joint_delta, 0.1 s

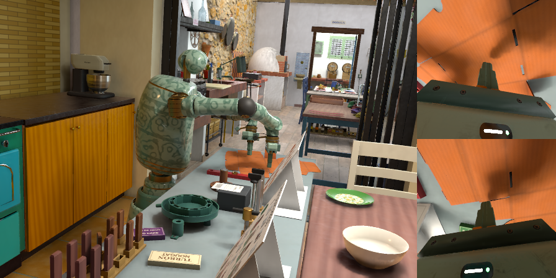R joints 111 19 -117 81 -103 82 -143, 569 -115 820, 0 -4 -100, 4 100 -4, 0. L joints 78 36 -73 106 108 -104 59, 487 105 822, 0 -21 -98, 64 75 -16, 0. Torso joints 230. Base. Camera 227 -2148 1372, 1 98 -21, 100 0 7

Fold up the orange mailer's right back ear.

R498494469445496519444500 L466489516473473523398500 B500500500
